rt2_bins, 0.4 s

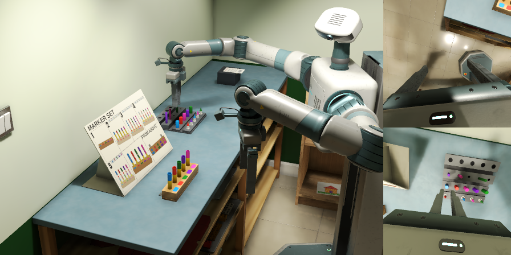R 642 -465 937, 0 1 -100, -39 -92 -1, 22. L 445 452 1082, 0 0 -100, 0 -100 0, 128. Base. Camera 655 1699 1836, -3 -90 -43, -100 4 0

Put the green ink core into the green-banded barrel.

0 126 54 121 128 128 128 210 128 128 128 128 128 128 0 128 128 128
